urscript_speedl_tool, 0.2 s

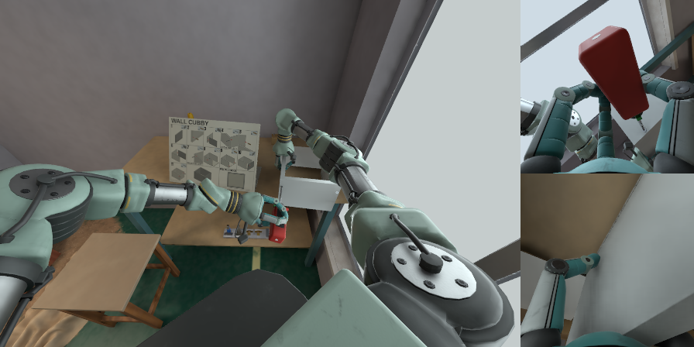R 103 519 657, 0 100 0, -99 0 16, 7, tips 0 -19 145, 4 6 145, -5 6 144. L 73 451 325, 90 44 4, -44 90 2, 25, tips 0 48 145, 9 -5 140, 1 -4 143. Base. Head -34 40. Camera 1378, 0 65 76, 100 0 0

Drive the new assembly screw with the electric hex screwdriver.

speedl(in_tool([0.002, 0.000, 0.000, 0.00, 0.00, 0.00]), a=5) # right
rq_move(162) # right
set_thumb([0.000, 0.000, 0.000]) # right
set_index([0.000, 0.000, 0.000]) # right
set_middle([0.000, 0.000, 0.000]) # right
speedl(in_tool([-0.006, 0.001, 0.000, 0.00, 0.00, 0.00]), a=5) # left
rq_move(191) # left
set_thumb([0.000, 0.000, 0.000]) # left
set_index([0.000, 0.000, 0.000]) # left
set_middle([0.000, 0.000, 0.000]) # left
set_base([0.000, 0.000, 0.00])
set_head([0.00, 0.00])
